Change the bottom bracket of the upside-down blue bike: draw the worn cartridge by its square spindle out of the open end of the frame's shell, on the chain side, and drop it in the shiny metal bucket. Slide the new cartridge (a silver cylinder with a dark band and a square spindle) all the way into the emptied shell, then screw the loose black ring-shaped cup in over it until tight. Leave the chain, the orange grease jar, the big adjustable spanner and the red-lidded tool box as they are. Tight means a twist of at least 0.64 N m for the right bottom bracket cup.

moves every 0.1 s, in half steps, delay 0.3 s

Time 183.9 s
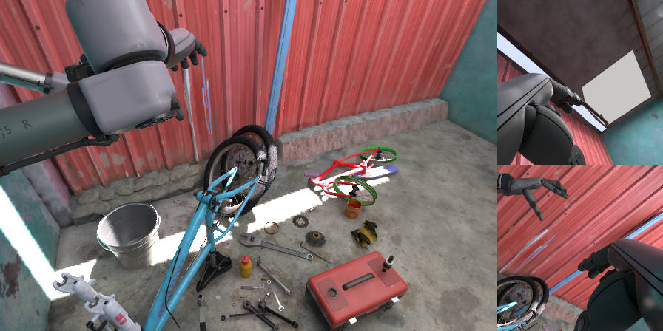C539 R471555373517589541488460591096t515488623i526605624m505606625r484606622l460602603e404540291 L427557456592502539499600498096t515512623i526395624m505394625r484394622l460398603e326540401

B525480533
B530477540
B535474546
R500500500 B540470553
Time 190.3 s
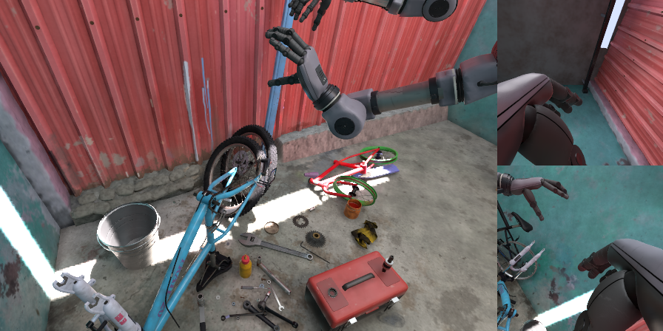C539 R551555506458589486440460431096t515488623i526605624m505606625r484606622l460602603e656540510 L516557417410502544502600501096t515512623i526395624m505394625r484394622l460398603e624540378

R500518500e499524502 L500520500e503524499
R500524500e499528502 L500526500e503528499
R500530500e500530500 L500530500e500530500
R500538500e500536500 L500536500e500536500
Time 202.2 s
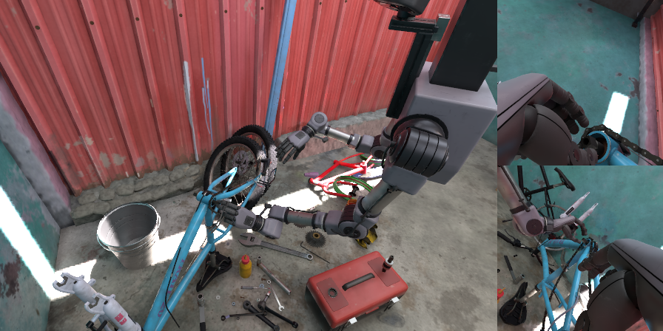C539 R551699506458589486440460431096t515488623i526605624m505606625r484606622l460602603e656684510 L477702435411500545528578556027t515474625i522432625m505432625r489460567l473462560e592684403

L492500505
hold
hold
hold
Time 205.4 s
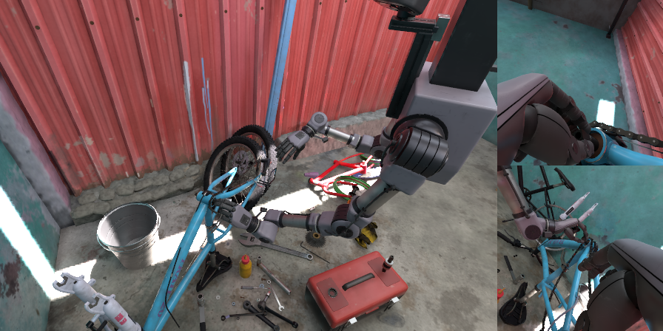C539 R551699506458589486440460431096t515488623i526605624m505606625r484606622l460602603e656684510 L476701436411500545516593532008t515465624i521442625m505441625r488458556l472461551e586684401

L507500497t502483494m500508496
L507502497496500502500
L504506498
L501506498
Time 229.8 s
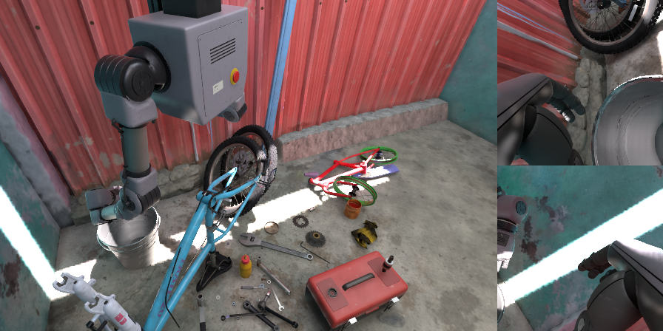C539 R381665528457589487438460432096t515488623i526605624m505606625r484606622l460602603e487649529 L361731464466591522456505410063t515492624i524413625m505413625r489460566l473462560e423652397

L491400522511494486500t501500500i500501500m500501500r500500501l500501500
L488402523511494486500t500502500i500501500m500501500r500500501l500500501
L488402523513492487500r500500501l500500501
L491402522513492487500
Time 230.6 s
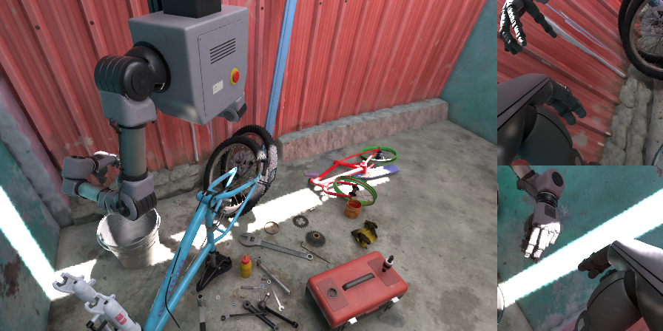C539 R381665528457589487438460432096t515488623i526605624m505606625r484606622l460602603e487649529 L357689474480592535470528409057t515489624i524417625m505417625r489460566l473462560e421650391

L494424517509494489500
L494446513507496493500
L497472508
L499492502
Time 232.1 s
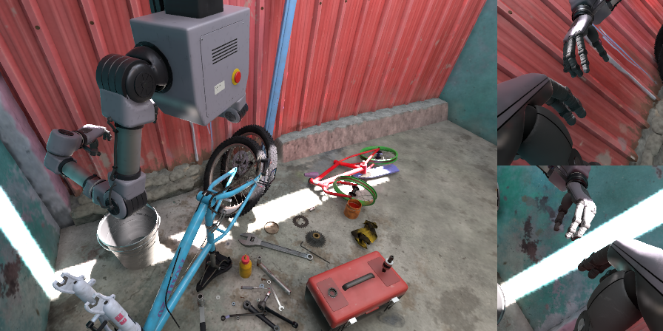C539 R385665528457589487437460433096t515488623i526605624m505606625r484606622l460602603e491649528 L358665479487590542478539411057t515489624i524417625m505417625r489460566l473462560e417649391

B469494491
B465494490
B460494488
B457493488
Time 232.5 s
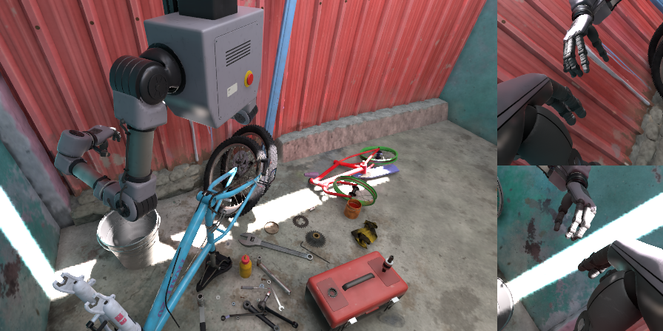C539 R398665526457589488436460434096t515488623i526605624m505606625r484606622l460602603e503649524 L370665478488590543476539411057t515489624i524417625m505417625r489460566l473462560e426649389

B453492486
B450491485
B446491484
B444491484
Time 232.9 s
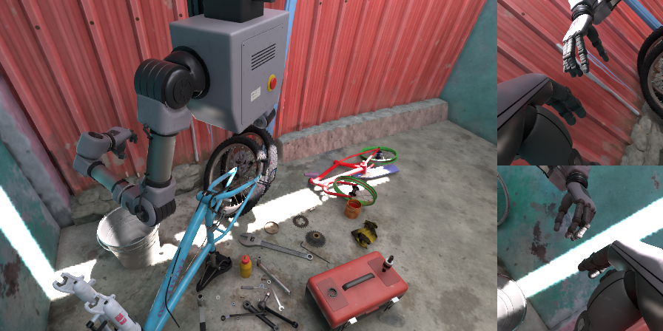C539 R419665522456589490433460437096t515488623i526605624m505606625r484606622l460602603e524649516 L389665475490590543473539412057t515489624i524417625m505417625r489460566l473462560e442649384

B441491483
B439490482
B436489481
B434489480
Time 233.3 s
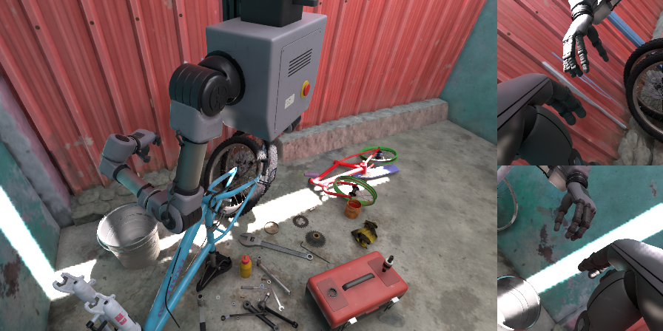C539 R446665517456589492430460440096t515488623i526605624m505606625r484606622l460602603e551649505 L414665471492590543468539413057t515489624i524417625m505417625r489460566l473462560e462649377

B433489480
B431489480
B428489479
B429489479
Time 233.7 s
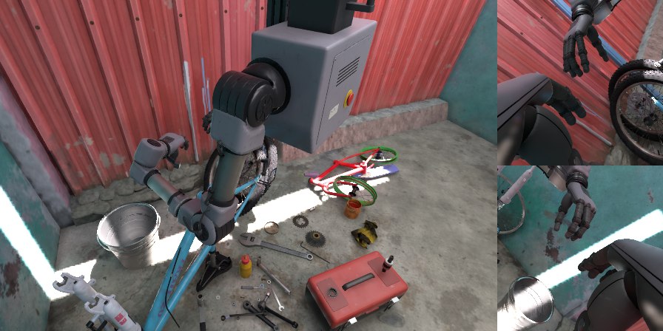C539 R478665508456589495427460445096t515488623i526605624m505606625r484606622l460602603e582649490 L444665465495590544463539416057t515489624i524417625m505417625r489460566l473462560e485649368

B426488478
B426488478
B427488479
B428488479
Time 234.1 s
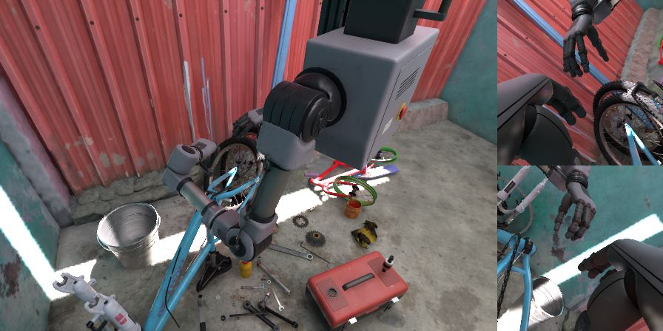C539 R507665498455589497424460449096t515488623i526605624m505606625r484606622l460602603e606649477 L470665457497590544459539418057t515489624i524417625m505417625r489460566l473462560e504649359

B426488478
B427489479
B429489480
B430489480
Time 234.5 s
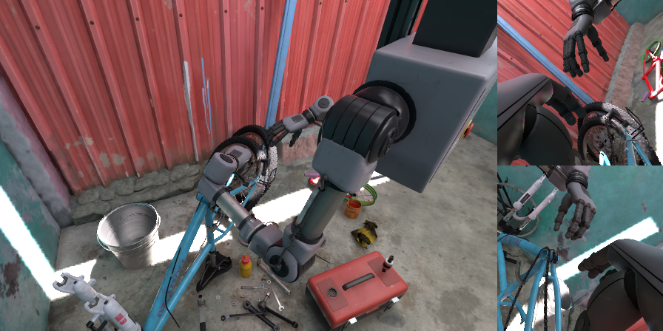C539 R545665483455589501420460455096t515488623i526605624m505606625r484606622l460602603e647649451 L506665444500590544452539421057t515489624i524417625m505417625r489460566l473462560e535649343

B432489479
B433489480
B436489481
B438490482
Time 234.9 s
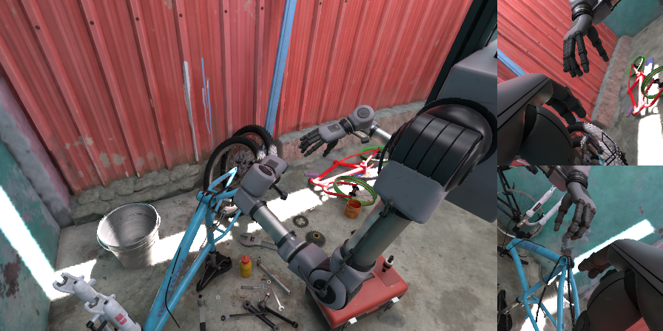C539 R577665467455589503418460460096t515488623i526605624m505606625r484606622l460602603e675649429 L534665431503590544448539424057t515489624i524417625m505417625r489460566l473462560e557649328

B440490482
B443491483
B446491484
B451492486
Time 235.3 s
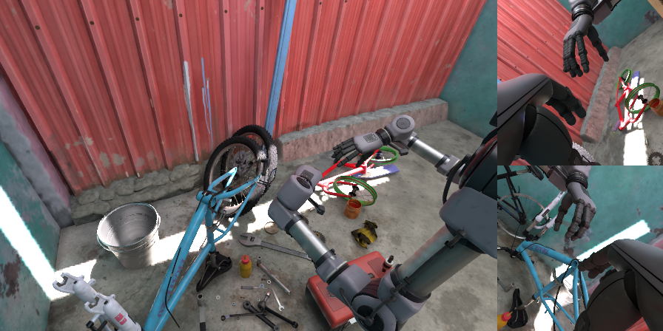C539 R604665451456589506415460465096t515488623i526605624m505606625r484606622l460602603e700649408 L560665418506590544443539427057t515489624i524417625m505417625r489460566l473462560e576649314

B453492487
B457493487
B461493488
B465494490
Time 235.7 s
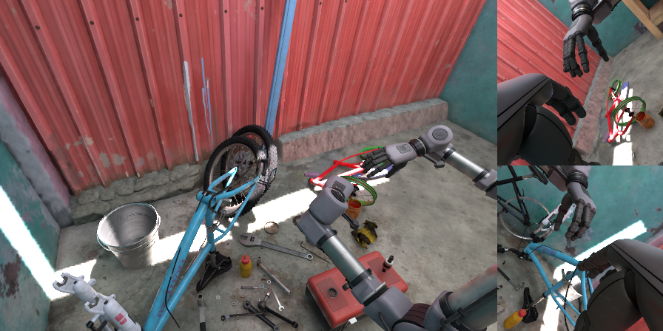C539 R625665438456589508414460468096t515488623i526605624m505606625r484606622l460602603e719649390 L579665406508590543440539430057t515489624i524417625m505417625r489460566l473462560e591649302

B469495491
B474496492
B478496493
B482496495
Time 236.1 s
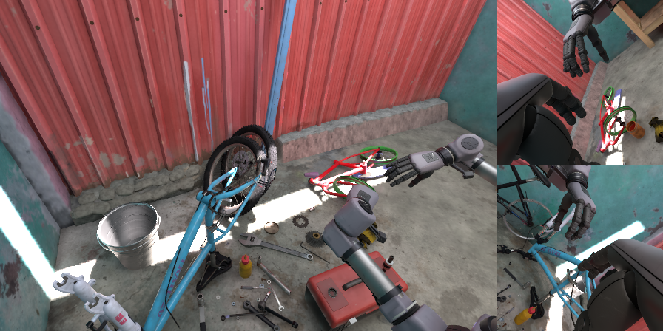C539 R640665427456589509413460471096t515488623i526605624m505606625r484606622l460602603e732649377 L593665397509590543438539432057t515489624i524417625m505417625r489460566l473462560e601649292

B486497496
B492499498
B496500499
hold
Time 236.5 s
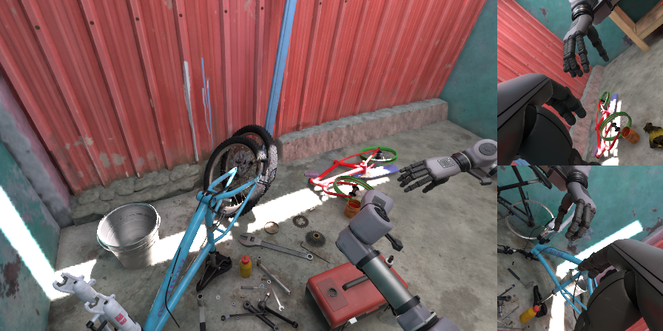C539 R648665422456589510412460473096t515488623i526605624m505606625r484606622l460602603e739649370 L601665392510590543437539433057t515489624i524417625m505417625r489460566l473462560e607649288

hold
hold
hold
hold
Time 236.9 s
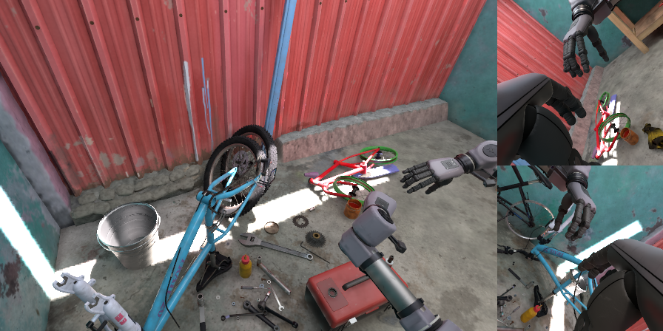C539 R648665421456589510412460473096t515488623i526605624m505606625r484606622l460602603e740649369 L601665392510590543437539433057t515489624i524417625m505417625r489460566l473462560e607649287

hold
R500506500e500506500 L500506500e500506500
R500516500e500516500 L500516500e500516500
R500526500e500526500 L500526500e500526500
R500534500e500534500 L500534500e500534500
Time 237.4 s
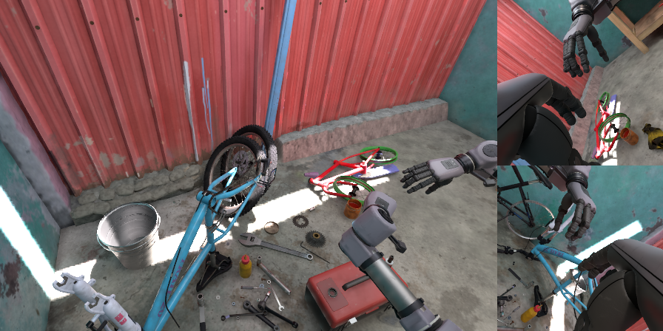C539 R648665421456589510412460473096t515488623i526605624m505606625r484606622l460602603e740650369 L601666392510590543437539433057t515489624i524417625m505417625r489460566l473462560e607650287

R500542500e501540498 L500542500e501540498
R500550500e499542497 L500550500e503542499
R500548500e499542497 L500548500e503542499
R500542500e501540498 L500544500e503540499
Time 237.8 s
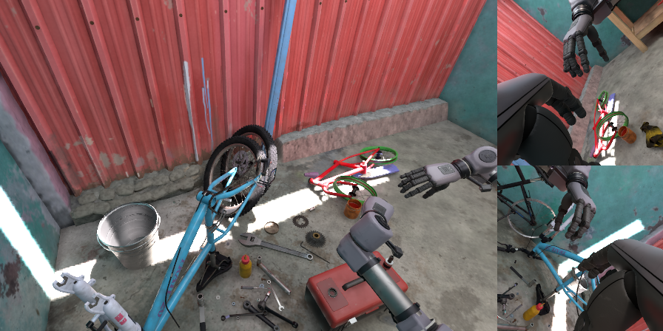C539 R648673421456589510412460473096t515488623i526605624m505606625r484606622l460602603e740657369 L601673392510590543437539433057t515489624i524417625m505417625r489460566l473462560e608657287

R500538500e500540500 L500538500e500540500
R500538500e500540500 L500538500e500540500
R500540500e500540500 L500540500e500540500
R500540500e500540500 L500538500e500540500
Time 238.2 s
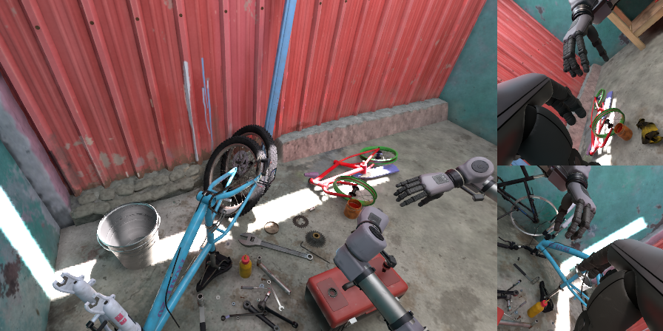C539 R648683421456589510412460473096t515488623i526605624m505606625r484606622l460602603e740666368 L601683392510590543437539433057t515489624i524417625m505417625r489460566l473462560e608666287

R500542500e500542500 L500540500e500540500
R500540500e500540500 L500540500e500542500
R500540500e500540500 L500542500e500540500
R500538500e500540500 L500540500e500540500
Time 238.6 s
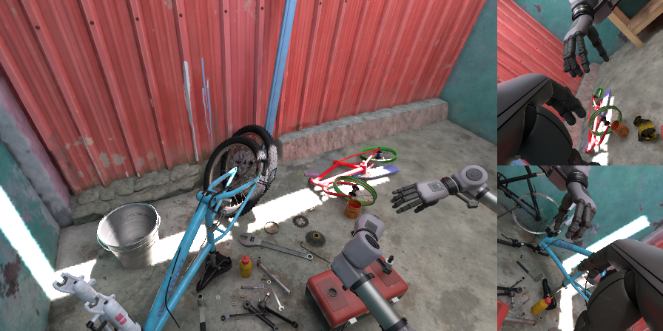C539 R648692421456589510412460473096t515488623i526605624m505606625r484606622l460602603e740675368 L601692392510590543437539433057t515489624i524417625m505417625r489460566l473462560e608675287

R500540500e500540500 L500540500e500540500
R500540500e500540500 L500538500e500540500
R500540500e500540500 L500540500e500540500
R500540500e500540500 L500540500e500540500
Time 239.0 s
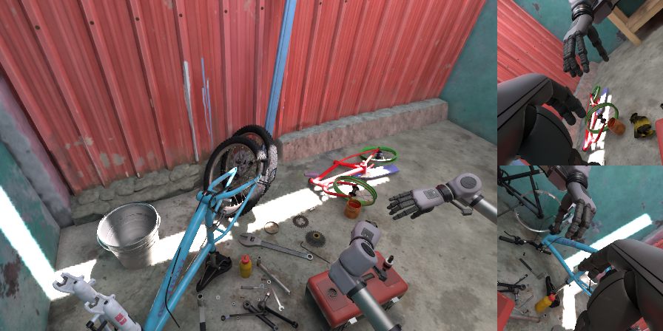C539 R648701421456589510412460473096t515488623i526605624m505606625r484606622l460602603e740684368 L601701392510590543437539433057t515489624i524417625m505417625r489460566l473462560e608684287

R500540500e500540500 L500540500e500540500
R500536500e500540500 L500538500e500540500
R500538500e500540500 L500538500e500540500
R500540500e500540500 L500538500e500540500
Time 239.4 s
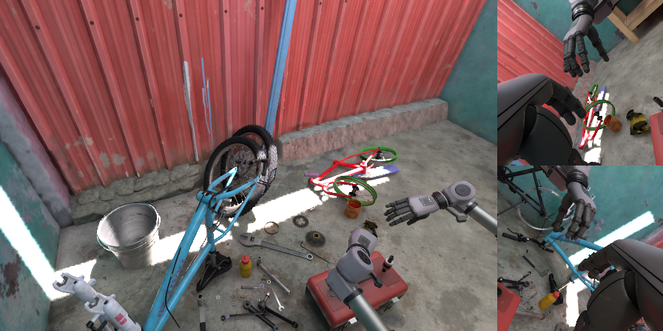C539 R648709421456589510412460473096t515488623i526605624m505606625r484606622l460602603e740690368 L601709392510590543437539433057t515489624i524417625m505417625r489460566l473462560e608691287

R500542500e500540500 L500542500e500540500
R500540500e500540500 L500542500e500540500
R500534500e501540503 L500534500e498540499
R500526500e501538506 L500526500e494538501
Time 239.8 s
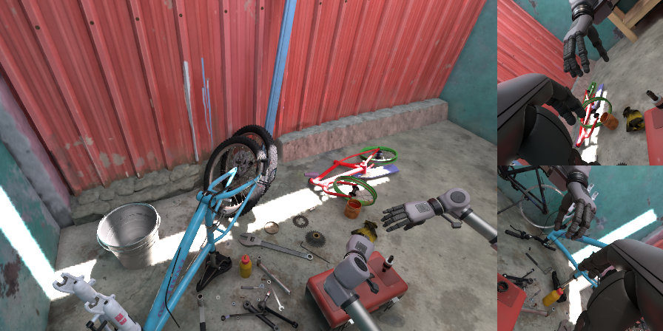C539 R648719421456589510412460473096t515488623i526605624m505606625r484606622l460602603e740702368 L601719392510590543437539433057t515489624i524417625m505417625r489460566l473462560e608702287

R500516500e501526503 L500516500e497526501
hold
hold
hold
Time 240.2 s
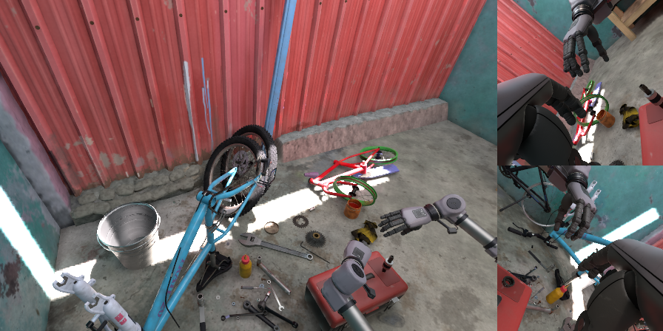C539 R648724421456589510412460473096t515488623i526605624m505606625r484606622l460602603e740709369 L601725392510590543437539433057t515489624i524417625m505417625r489460566l473462560e607709287

hold
R500502500
hold
Rr500499500
Rr502480500l502492504
Rr504448487l508464505
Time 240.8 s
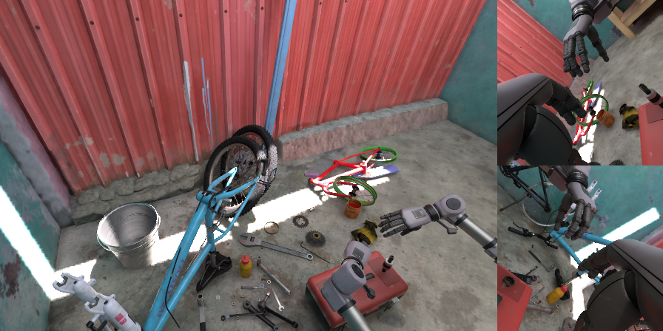C539 R648725421456589510412460473096t515488623i526605624m505606625r484606622l460602603e740709369 L601725392510590543437539433057t515489624i524417625m505417625r489460566l473462560e607709287

Rr505438457l512440485
Rr503458447l510446458
Rr501485462l505472455
Rr500499483
Rl500501490
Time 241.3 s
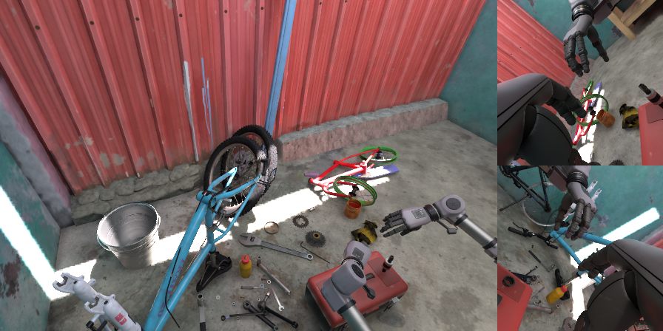C539 R648725421456589510412460473096t515488623i526605624m505606625r489545595l471551600e740709369 L601725392510590543437539433057t515489624i524417625m505417625r489460566l473462560e607709287

R500504500t500501501i500499501m500498500r500500497l500501495 L500506500
R505516496500496493500t500505501i500495501m500495500 L494526501493504503500
R510530492498490485500t500508501i499492501m500492500 L490552501485510505500
R514546492498484477500t500510501i499491500m500490500 L486578503479516508500
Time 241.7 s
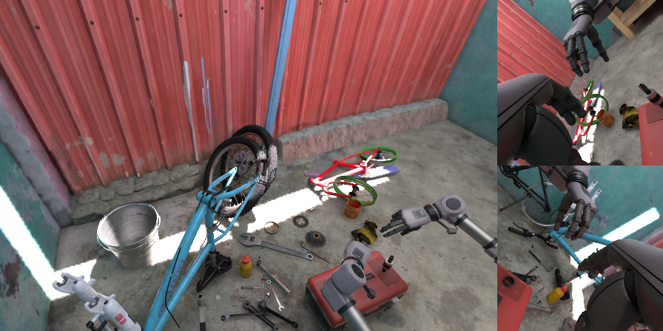C539 R648725421456589510412460473096t515488623i526605624m505606625r489540567l473537562e740709369 L601725392510590543437539433057t515489624i524417625m505417625r489460566l473462560e607709287

R517556492498482473500t500511501i500494499m500489500 L482594505476518511500
R518560490498482470500t500511500m500489500 L481602504474518512500
R517558487498482470500t500511500i500496499m500489500 L480600502472518511500
R518558486498480470500t500511500i499493500m500489500 L480600502472518511500
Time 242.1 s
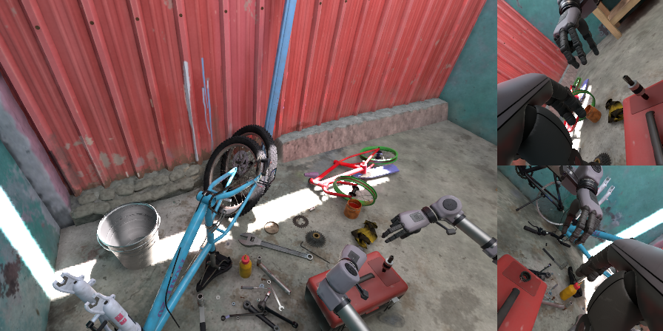C539 R651733419468595506411472465082t515498624i525594627m505597625r489540566l473537559e737709370 L599739392509595531429528435057t515489624i524417625m505417625r489460566l473462560e607709294

R517558487498482473500t500505500i499491500m500495500 L482596503474518512500
R514548490499486476500t500503500i499491500m500495500 L486580503479514511500
R509532494499490483500t500503500i500497500 L492556502486510508500
R505518496498494492500i500497500 L497530498492506505500
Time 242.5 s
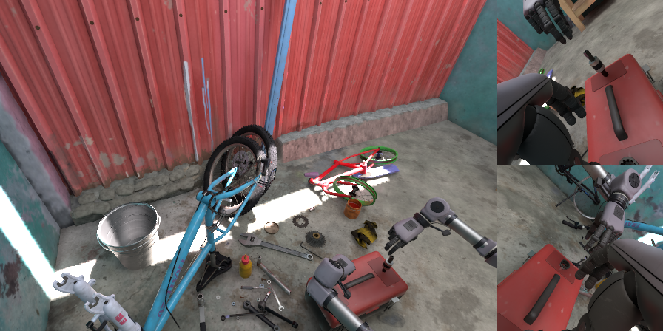C539 R656747416489599501412491453059t515511625i524587626m505583625r489540566l473537559e731710371 L594762391504599510419509442057t515489624i524417625m505417625r489460566l473462560e604707308

Rt500504500m500498500r500500499
Rt499500500m500499500r500501500
Rt499500500r500501500
Rt500499500r500500501
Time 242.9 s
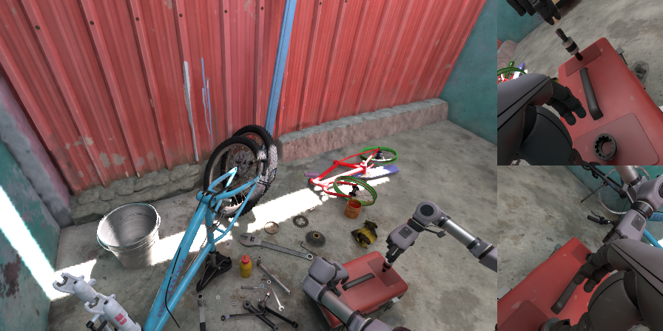C539 R658753415500600500415500447052t515513625i524581626m505580625r489540566l473537559e728710372 L592772391500600500415500447057t515489624i524417625m505417625r489460566l473462560e603705313

Rm500501500
Rr500499500
hold
R502502501 L500502500
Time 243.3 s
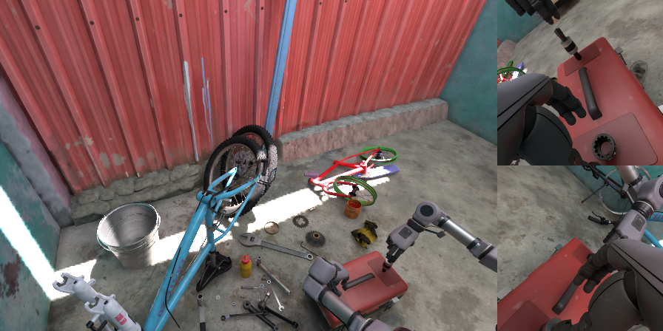C539 R658753415500600500415500447050t515514625i523580626m505579625r489540566l473537559e728710372 L592772391500600500415500447057t515489624i524417625m505417625r489460566l473462560e603705313

R501512506 L502508501
R503522511501500498500 L503516502
R505532515 L505526503
R505538518 L505532503498500499500
R504538512 L506532501
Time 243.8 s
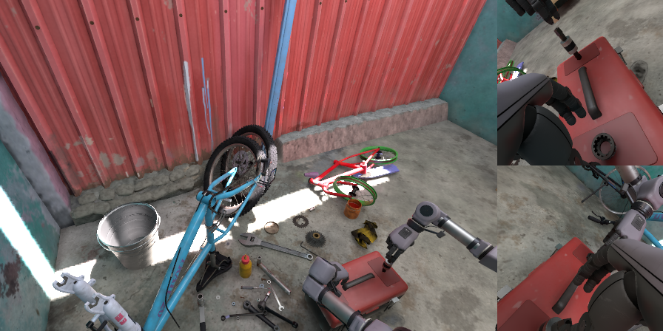C539 R658754415500600500415499447051t515514625i523580626m505580625r489540566l473537559e728710372 L592773391500600500415500447057t515489624i524417625m505417625r489460566l473462560e603705314

R503534507 L504528500
R502532501 L503526499
R500528500 L501522498
R500526500 L500520500
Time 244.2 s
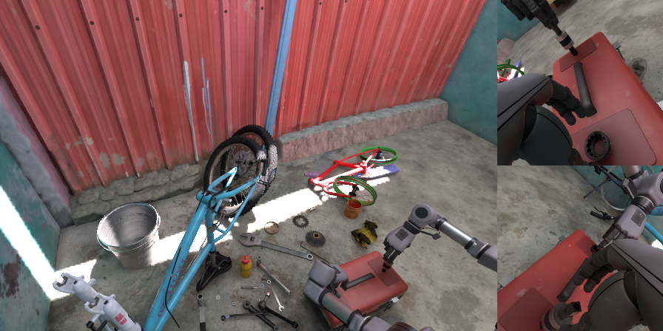C539 R659763419500600500415500447051t515514625i523580626m505580625r489540566l473537559e727709374 L594780392501600500415500447057t515489624i524417625m505417625r489460566l473462560e603704317

R499524502 L500520500
R500520500 L499516502
R500516500 L500510500
L500504500
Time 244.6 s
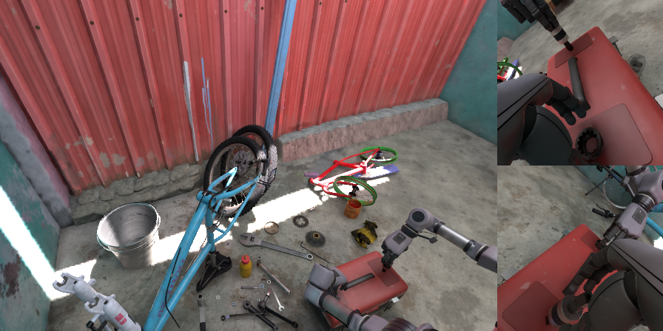C539 R660768419500600500415500447051t515514625i523580626m505580625r489540566l473537559e727709374 L594785392501600500415500447057t515489624i524417625m505417625r489460566l473462560e603703319

hold
hold
R500502500t500502500i500498500m500498500 L500502500t500498500i500502500m500502500
Rt500505500i499495500m500495500 L500504500t500494500i500505500m500505500
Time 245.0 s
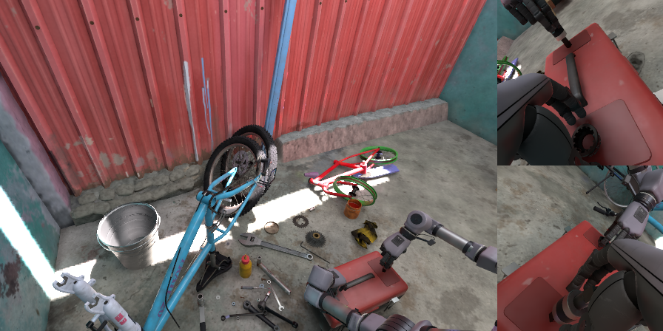C539 R660772419500600500415500447051t515514625i523580626m505580625r489540566l473537559e726709375 L594787392501600500415500447057t515489624i524417625m505417625r489460566l473462560e602703320

Ri499495500m500495500
Rt500505500i499494500m500495500 Lt500495500i500505500m500505500
Rt500504500i499493500m500495500 Lt500496500i500505500m500505500
Rt500504500i499493500m500495500 Lt500496500i500505500m500505500
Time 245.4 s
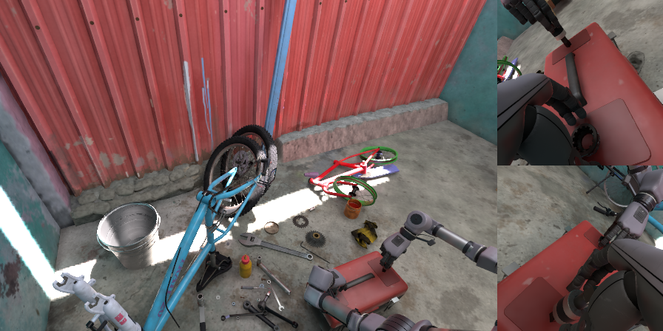C539 R660772419500600500415500447045t515517625i523577626m505577625r489540566l473537559e726709375 L594787392501600500415500447051t515486624i523420625m505420625r489460566l473462560e602702321

Rt500505500i499493500m500495500 Li500505500m500505500
Rt500505500i499493500m500495500 Lt500496500i500505500m500505500
Rt500505500i499493499m500495500 Li500505500m500505500
Rt500500499i500498499m500495500 Lt500496500i500505500m500505500
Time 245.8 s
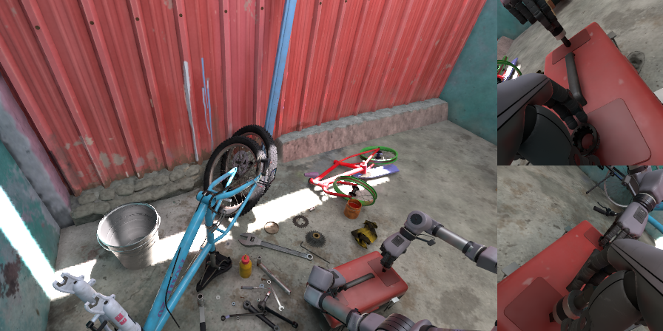C539 R660772419500600500415500447033t515522625i522569626m505570625r489540566l473537559e726709375 L594787392500600500415500447040t515481624i523426625m505426625r489460566l473462560e602702321

Rt500507498i500495498m500498499 Lt500499500i500501500m500501500
Rt501513497i499494498m500497498r500500497l500500498 Lt500494499i500502499m500502499r500500499l500500499
Rt501516497i499493499m500497498 Lt501488498i500504499m500504498r500500497l500500497
R500500500t501512498i500494499r500500497l500500497 Lt501485497i500506499m500506498
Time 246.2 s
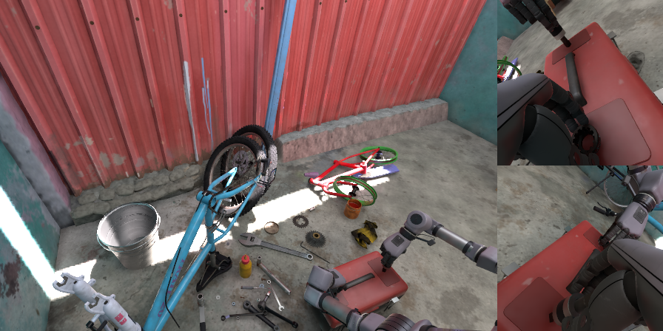C539 R659772419500600500415500447028t515522625i522565626m505566626r489540566l473537559e726709375 L594787392500600500415500447034t515480624i522431626m505430626r489460566l473462560e602702321

Rr500500497 Lr500500497
Ri499493498m500495498r500500497l500500498 Lt501486497i499508498m500508498r500500497l500500498
Rr500500497l500500498 Ll500500498
Rt501511497r500500497l500500498 Lr500500497l500500498
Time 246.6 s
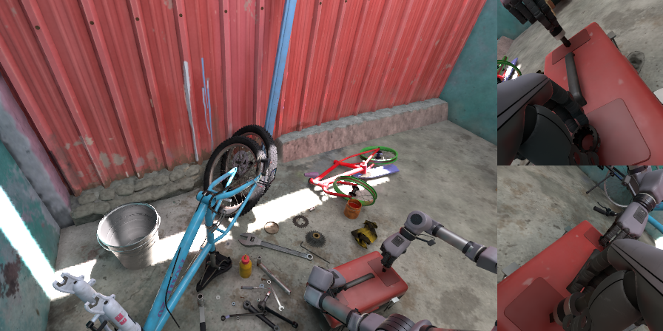C539 R660772419500600500415500447026t515525624i522565626m505567625r489540563l473537557e726709375 L594787392500600500415500447033t515478624i522431625m505430625r489460563l473462557e602702321

Rt501512497i499493498m500495498l500501498 Ll500500498
Rr500501498l500501498 L500498500r500499497l500499498
R500494500500498500500r500501498l500501498 L500486500
R500484500t502513497i499492498m500494498l500501498 L500470500
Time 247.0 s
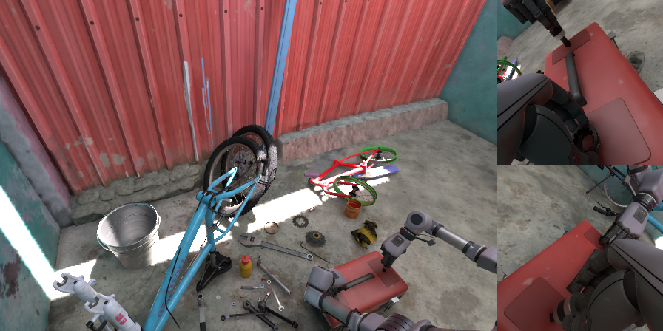C539 R660772419500600500415500447026t515525624i522565626m505567625r489540559l473537554e726709375 L594787392501600500415500447032t515478624i522431625m505430625r489460560l473462555e602702321

R499476502t502514497r500501499 L500456500t501485497r500499498l500499498
R499472502t502515497l500501499 L500446500502500501500
R499468502r500502499l500501499 L499436497507500504500
R500468500m500493498 L499430494512500507500
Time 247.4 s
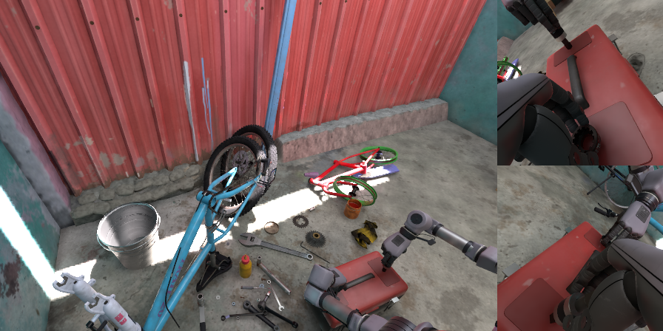C539 R660770419500600500415500447026t515525624i522564626m505567625r488541557l473539552e726709375 L594783392500600500415500447032t515478624i522431625m505430625r488459558l473461553e603704317

R500468500i499491497 L497432489520500513500
R500468500 L495436485527500517500
R500466500502500501500 L495442482530500519500
R497464501503500502500 L495446482532500520500
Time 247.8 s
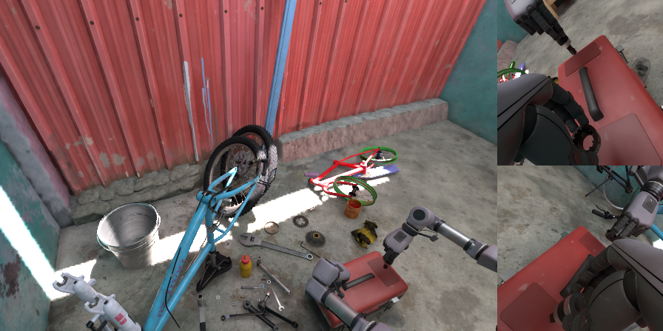C539 R659764419500600500415500447026t515525625i522565626m505567625r488543556l472540551e727709375 L594768391495600507415500447032t515478624i522431625m505430625r488458556l472461551e607708306

R496462502505500503500 L496452483532500520500
R498456503505500503500 L495452485533500519500
R498452503508500505500i500494498m500493497 L493452484533500519500
R495452504510500506500 L493452484532500520500
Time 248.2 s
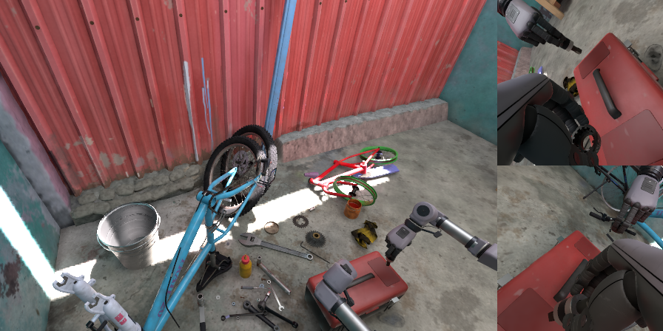C539 R659757419499600502415500447024t515526625i522562625m505567625r488543556l472540551e728709374 L592757389482595527415499447032t515478624i522431625m505430625r488458556l472461551e610710294

R494450506512500507500 L493452484532500520500
R495446508514500509500 L492454486532500520500
R495446508514500509500 L492454486532500520500
R495446508515500510500 L492454486532500520500
